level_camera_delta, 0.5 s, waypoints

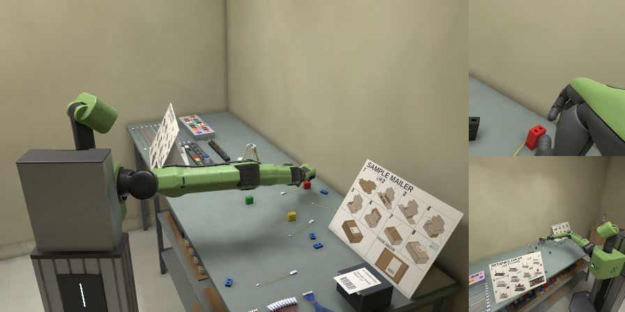R 297 854 1648, 12 84 53, 69 -45 56, 14, tips 17 27 106, 17 67 108, 6 44 74, -10 40 66. Base. Camera 913, 0 41 91, 100 1 0

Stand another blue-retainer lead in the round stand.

R560493395465492506501t500500500i500500500m500500500r500500499 B500500500
